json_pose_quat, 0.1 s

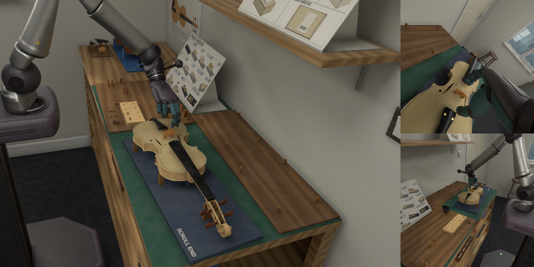R 511 -177 176, -1 -9 -100, 17 -98 9, 67, tips 15 6 125, 24 88 126, 7 88 126, -10 40 66, -21 39 60. Base. Camera 150 -1195 775, 37 77 -52, 92 -39 8
{"arm": {"position": [0.511, -0.177, 0.176], "rotation": [0.046, 0.995, 0.083, -0.007], "gripper": 0.067, "thumb": [0.015, 0.006, 0.125], "index": [0.024, 0.088, 0.126], "middle": [0.007, 0.088, 0.126], "ring": [-0.010, 0.040, 0.066], "little": [-0.021, 0.039, 0.060]}, "base": [0.000, 0.000, 0.000]}

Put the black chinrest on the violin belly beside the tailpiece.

{"arm": {"position": [0.518, -0.150, 0.182], "rotation": [0.053, 0.980, 0.189, -0.001], "gripper": 0.070, "thumb": [0.015, 0.004, 0.124], "index": [0.024, 0.090, 0.126], "middle": [0.007, 0.089, 0.126], "little": [-0.021, 0.039, 0.059]}}
